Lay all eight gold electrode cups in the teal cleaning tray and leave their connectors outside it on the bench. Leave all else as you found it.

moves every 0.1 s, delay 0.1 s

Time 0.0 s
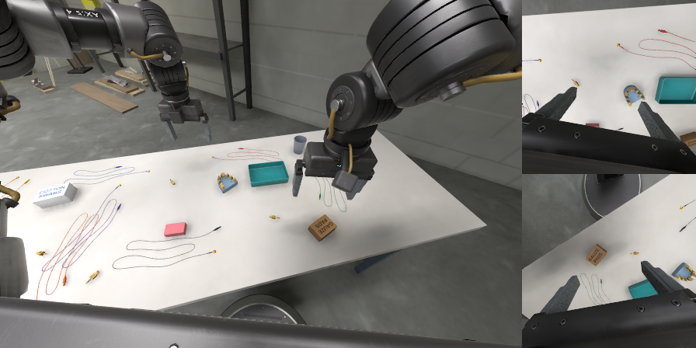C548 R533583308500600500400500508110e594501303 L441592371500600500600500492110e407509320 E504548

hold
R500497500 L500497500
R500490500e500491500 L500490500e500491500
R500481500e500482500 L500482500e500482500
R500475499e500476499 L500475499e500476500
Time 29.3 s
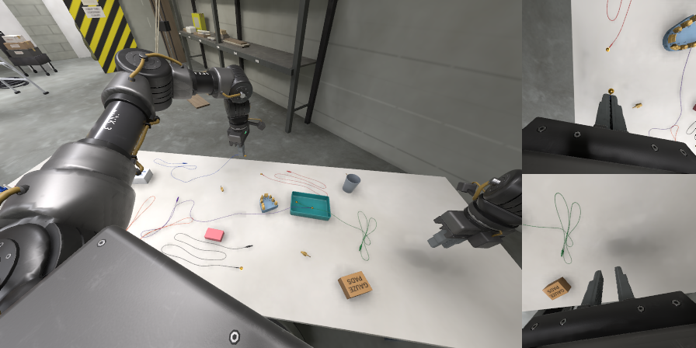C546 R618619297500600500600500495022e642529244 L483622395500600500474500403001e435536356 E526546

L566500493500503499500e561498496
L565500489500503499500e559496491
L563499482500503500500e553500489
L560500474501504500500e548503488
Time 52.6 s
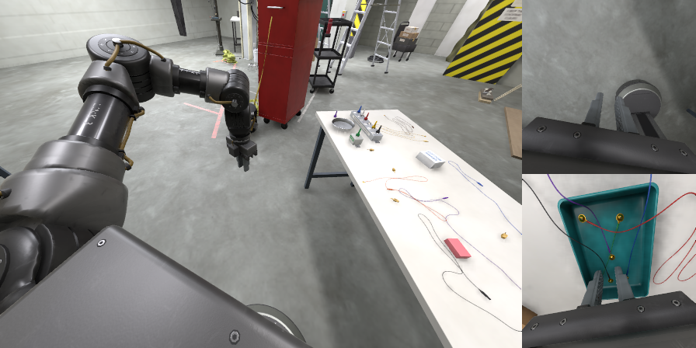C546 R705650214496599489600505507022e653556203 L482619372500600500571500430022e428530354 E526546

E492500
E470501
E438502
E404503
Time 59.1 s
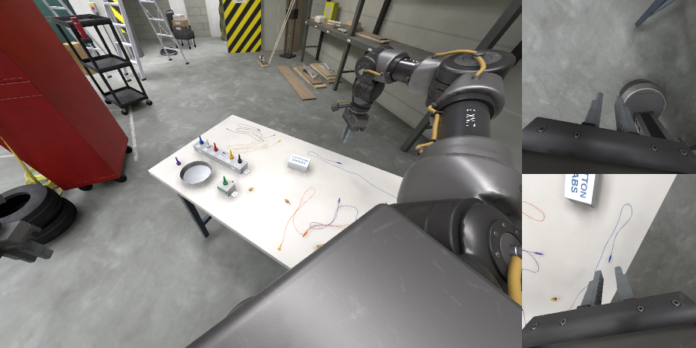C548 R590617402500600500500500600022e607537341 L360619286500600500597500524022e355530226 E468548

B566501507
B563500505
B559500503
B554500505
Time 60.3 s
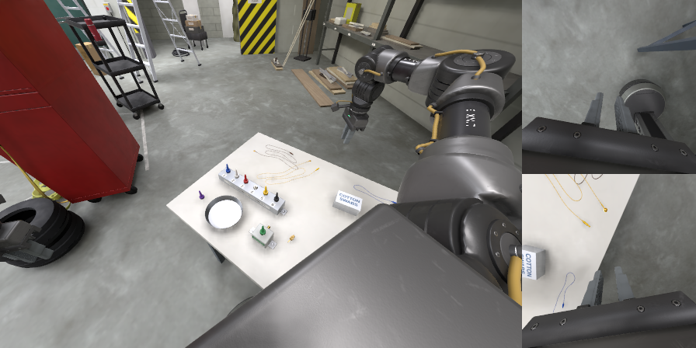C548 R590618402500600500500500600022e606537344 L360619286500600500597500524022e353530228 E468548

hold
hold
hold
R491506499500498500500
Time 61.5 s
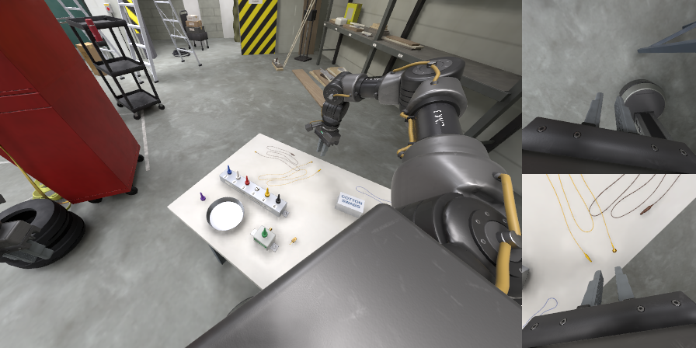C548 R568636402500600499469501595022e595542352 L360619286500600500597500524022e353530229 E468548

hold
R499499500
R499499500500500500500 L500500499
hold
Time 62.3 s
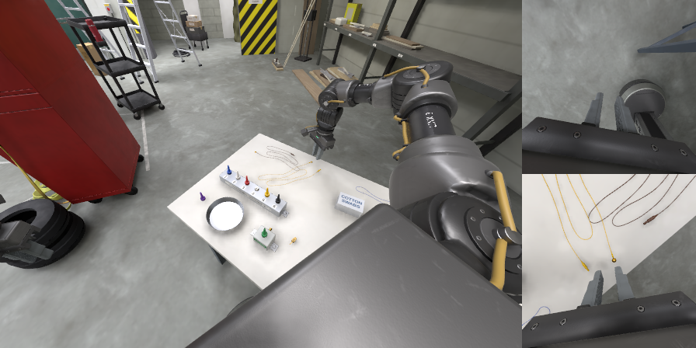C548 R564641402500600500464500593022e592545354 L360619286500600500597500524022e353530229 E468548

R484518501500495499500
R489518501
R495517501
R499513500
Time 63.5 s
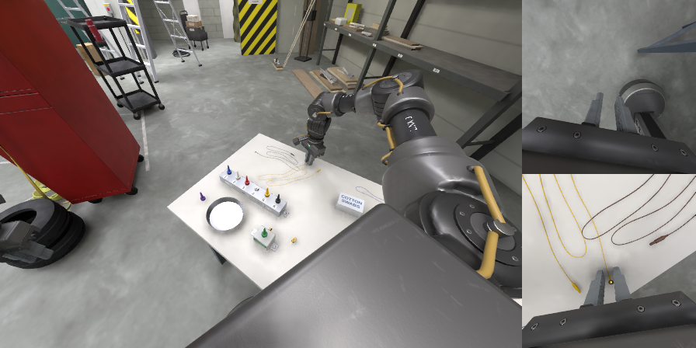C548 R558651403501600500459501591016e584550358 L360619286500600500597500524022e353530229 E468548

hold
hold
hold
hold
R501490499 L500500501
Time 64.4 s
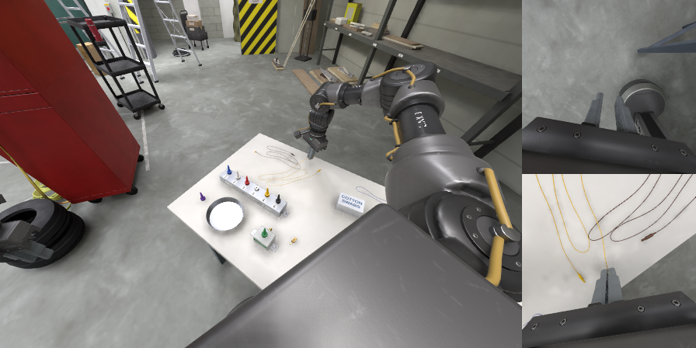C548 R558640403500600500462500592001e587546356 L360619286500600500597500524022e353530229 E468548

R507446488500508500500
R514456479499508500500
R519469471499507500500
R520484470499505500500
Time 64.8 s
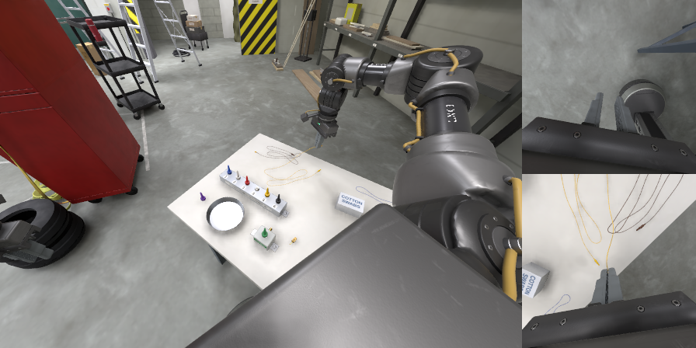C548 R562620397500600500471500596001e596537351 L360619286500600500597500524022e353530229 E468548

R516494475499503500500
R508500486 L500500499
R502501495
R499500499500500500500
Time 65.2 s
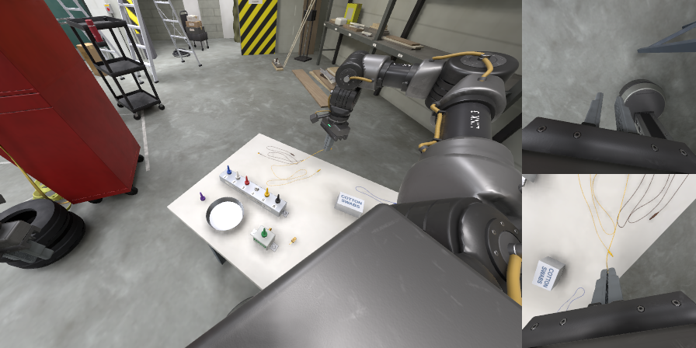C548 R567618388500600500475500597001e605538345 L360619286500600500597500524022e352530229 E468548

L499500500
hold
R502500500 L501499500
hold
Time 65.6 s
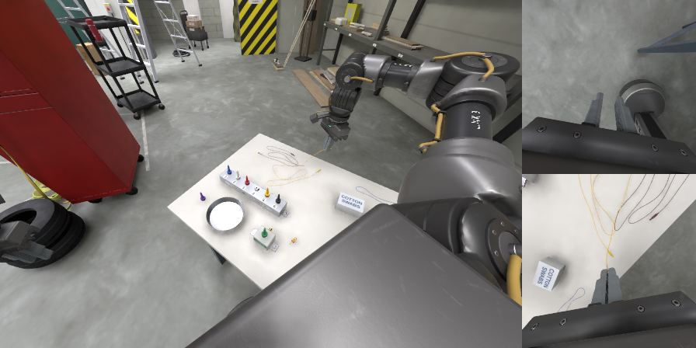C548 R567618388500600500475500597001e606538344 L360619286500600500597500524022e353530229 E468548

L500500501 B495500497
B487500492
B476500485
B466501478
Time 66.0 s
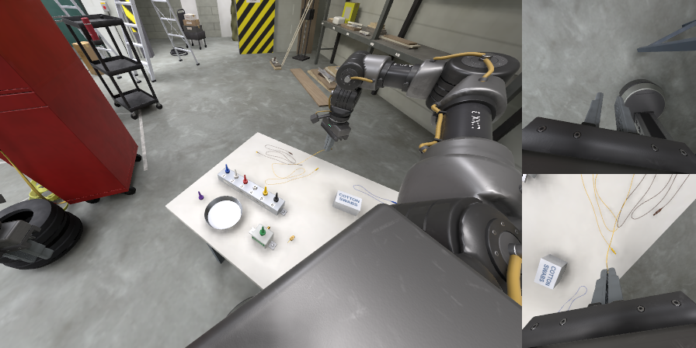C548 R568618388500600499475501597001e606538345 L360619286500600500597500524022e353530228 E468548

R503499496 B456501471
L502498499 B448502467
B442502464
R501499499 B436502460
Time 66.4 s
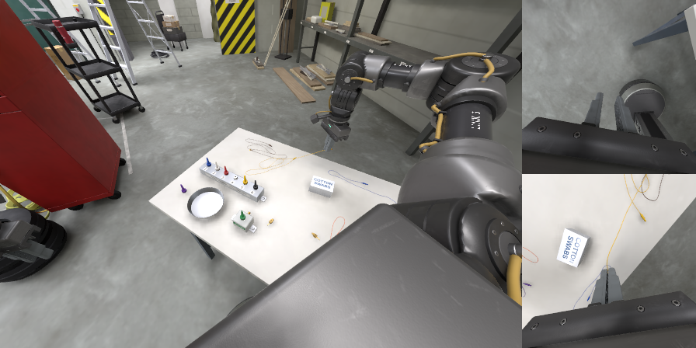C548 R567618388500600499475501597001e603538348 L360619286500600500597500524022e351530229 E468548

B432503458
L500500499 B429503455
B430503456
B429503457
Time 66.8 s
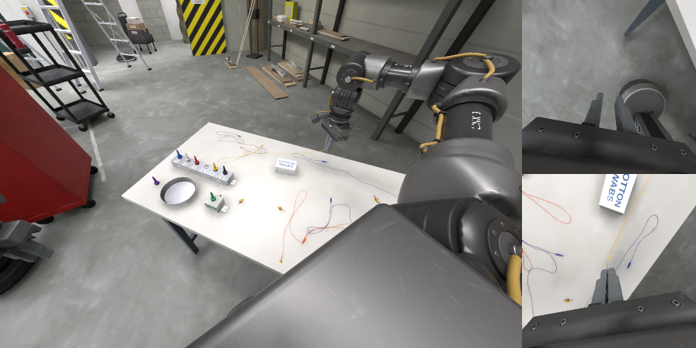C548 R567618388500600500475500597001e602538349 L360619287500600500597500524022e350530230 E468548

B431503457
B436502461
R499499500 B442502465
B448502468
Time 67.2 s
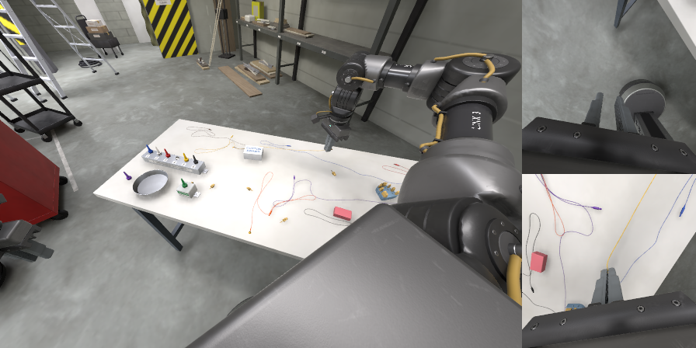C548 R567618388499600500475500597001e603538348 L360618287500600500597500524022e350530231 E468548

B456501472
B466501479
B475501485
R497501502 L498502500 B485500491
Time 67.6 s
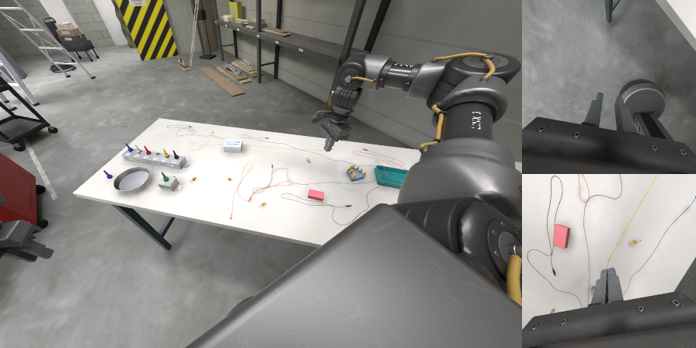C548 R567618388499600500475500597001e604538347 L360618287500600500597500524022e351530230 E468548

R497501502 B496500495
B504500487
B510500470
R502501501 L501500503 B515500453
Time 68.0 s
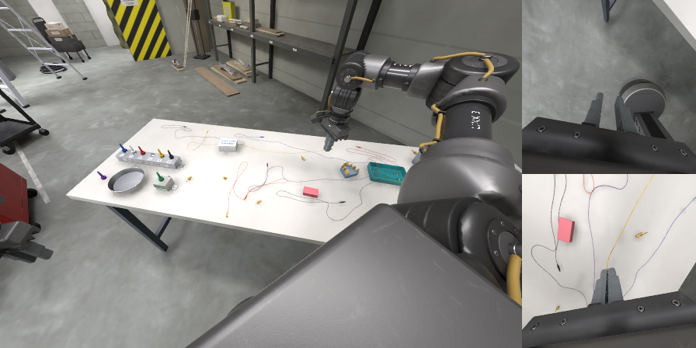C548 R567618388500600500475500597001e606538346 L360619286500600500597500524022e353530227 E468548

B519499440
L502499503 B522499431
R501501500500501500500 B523499428
R500500500 B522499431
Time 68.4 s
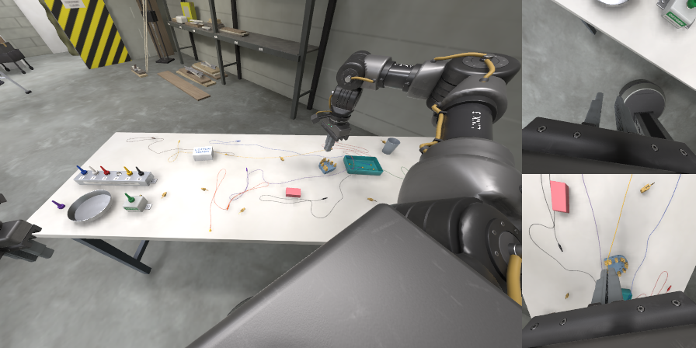C548 R568618388500600500475500597001e604538346 L360619287500600500597500524022e353530225 E468548

B520499435
B517499445
B513500461
R499499499 L500499498 B507500478
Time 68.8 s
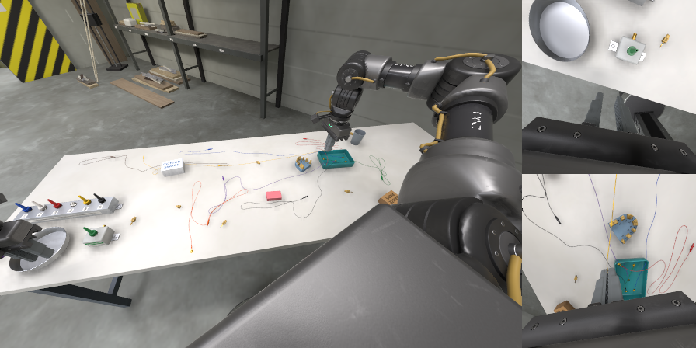C548 R568618388500600500476500597001e605538344 L360619287500600500597500524022e353530226 E468548

hold
R497498498 L498500496
R498499499500499500500
hold
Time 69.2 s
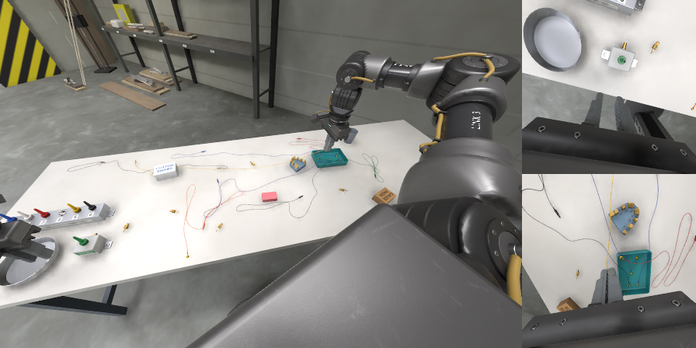C548 R567618388500600500476500597001e607538345 L360619286500600500597500524022e353530230 E468548

R501501501
hold
hold
hold
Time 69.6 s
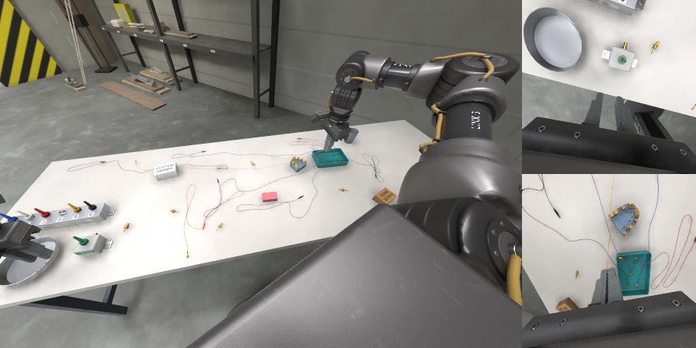C548 R567618388500600499475500597001e606538344 L360619286500600500597500524022e353530229 E468548

hold
hold
hold
hold
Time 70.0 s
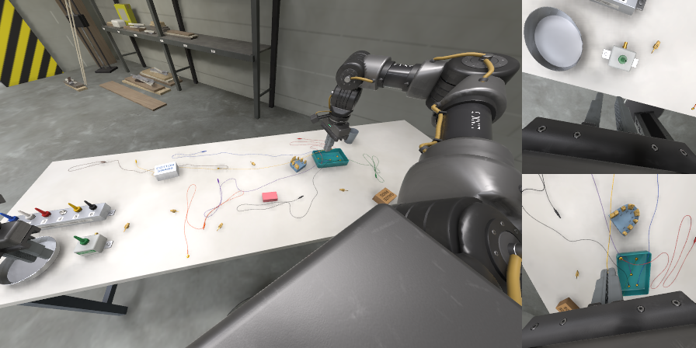C548 R567618388500600500475500597001e606538344 L360619286500600500597500524022e353530229 E468548

hold
R510499508500501500500e499496500
R521500518500502500500e498494500
R532506528500504500500
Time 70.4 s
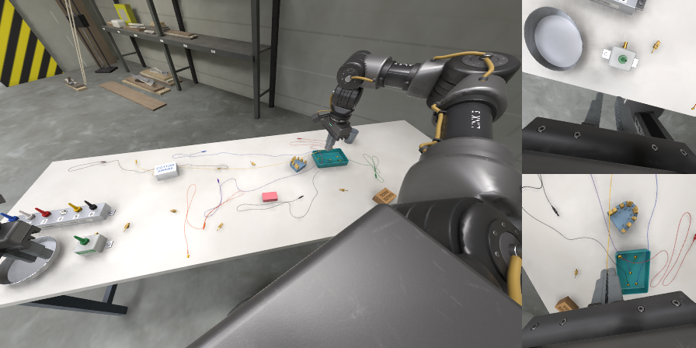C548 R570618390500600499476500597001e606538344 L360619286500600500597500524022e353530229 E468548

R537515531500507500500
R531531526501508500500
R521543517501507499500
R510543508501505499500
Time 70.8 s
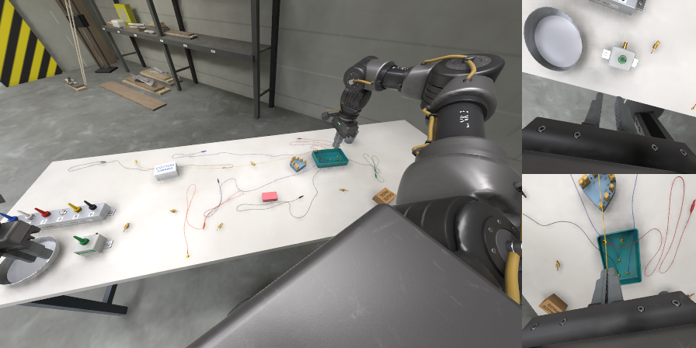C548 R583626401499600499485500599001e604539346 L360619286500600500597500524022e353530229 E468548

R503534503
R500519500501501500500
R500507499
hold
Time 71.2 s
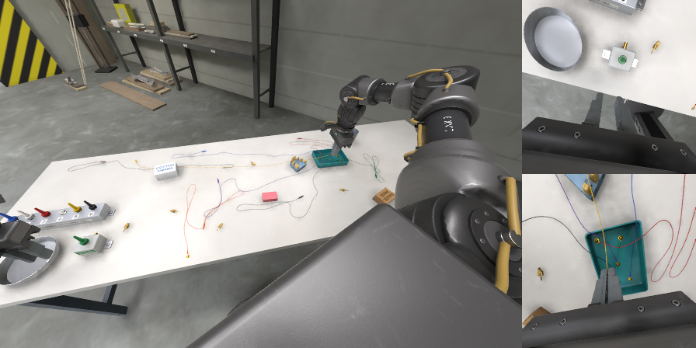C548 R584638402500600500488500599001e602545348 L360619286500600500597500524022e353530229 E468548

hold
hold
hold
R500508500
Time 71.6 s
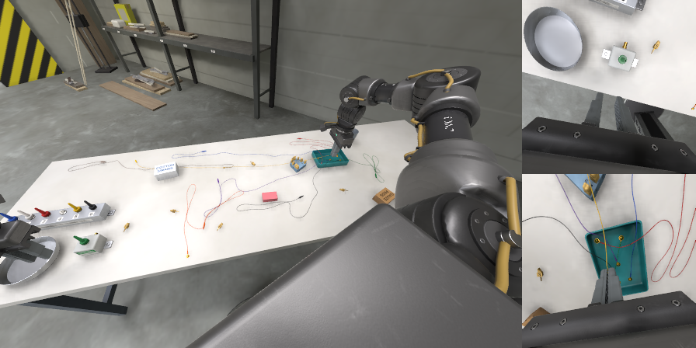C548 R584638402500600500488500599001e602546348 L360619286500600500597500524022e353530229 E468548

R500517500
R500522500e496516503
R500521501
R501518500
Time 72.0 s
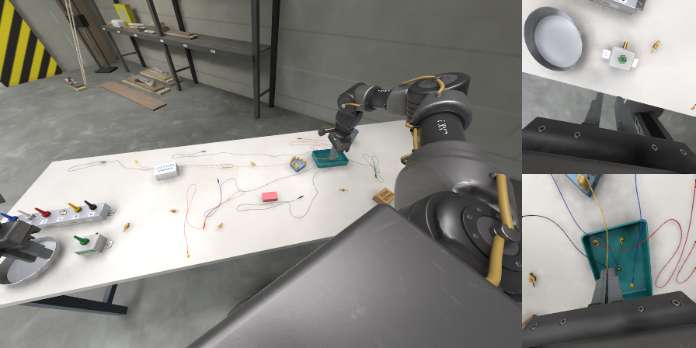C548 R584645402500600500488500599001e601549349 L360619286500600500597500524022e353530229 E468548

R500512500500500500521
R499506499
R499502500
hold
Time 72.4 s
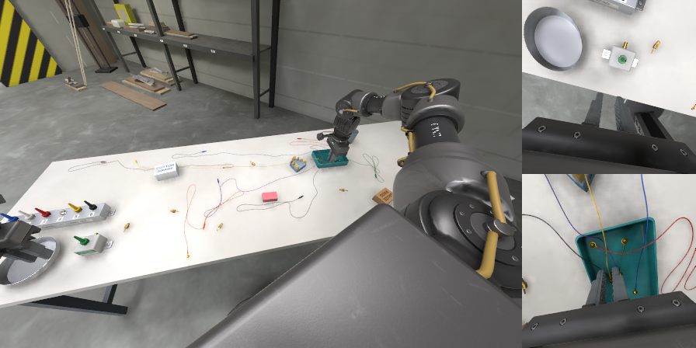C548 R584649403500600500488500599020e600552350 L360619286500600500597500524022e353530229 E468548

hold
hold
hold
hold
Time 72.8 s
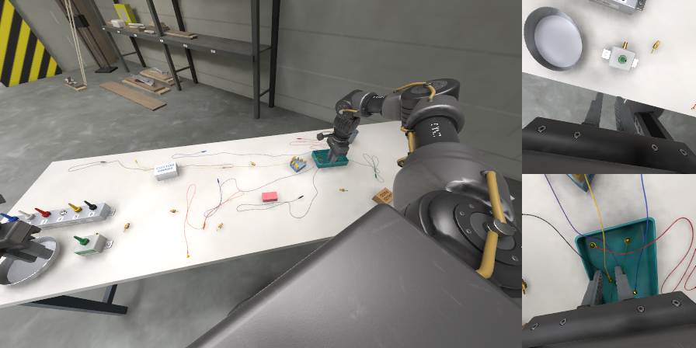C548 R584650403500600500488500599022e600552350 L360619286500600500597500524022e353530229 E468548

R501500499
hold
R501500500
hold
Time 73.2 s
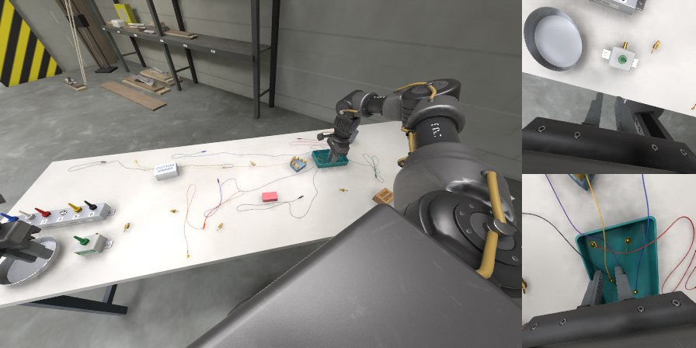C548 R585650402500600500488500599022e600552350 L360619286500600500597500524022e353530229 E468548

hold
hold
hold
R500486500
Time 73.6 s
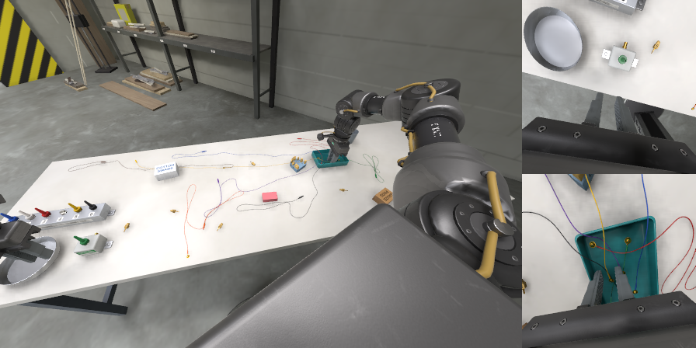C548 R585650403500600500488500599022e600552350 L360619286500600500597500524022e353530229 E468548

R499471499500501500500
R496455497500502500500
R491447492500504500500
R478449484500506500500
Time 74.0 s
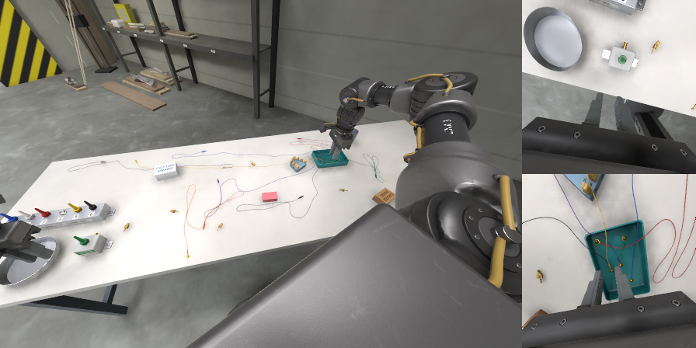C548 R584636402500600500490500600022e602548348 L360619286500600500597500524022e353530229 E468548

R466459474500509500500e505480494
R456474467500511500500e502483496
R451487462499512500500e496490501
R448496460499513500500e491494505
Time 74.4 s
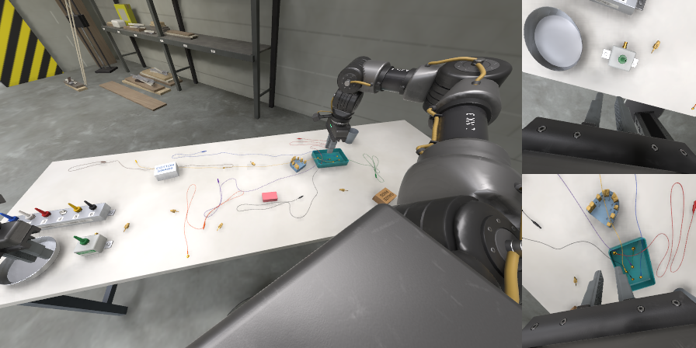C548 R569622391500600501503499600022e606540345 L360619286500600500597500524022e353530229 E468548

R447500460499514500500e483490509
R447501460499514500500e479487511
R447500460499514500500e474486513
R447500459499514501500
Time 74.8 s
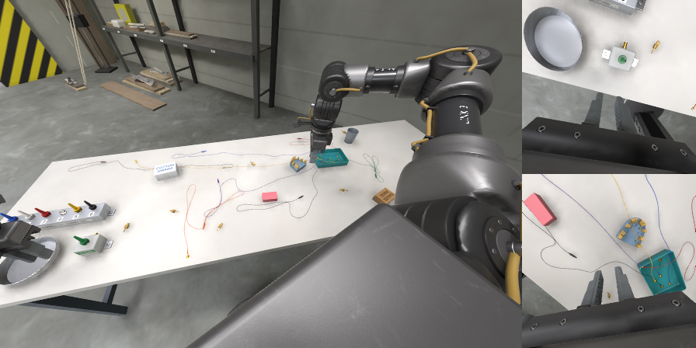C548 R548621375501600501522499597022e600536348 L360619286500600500597500524022e353530229 E468548

R446501459499514501500
R446501459499513501500
R446501459500513500500e449490517
R447501459500514500500e444489515
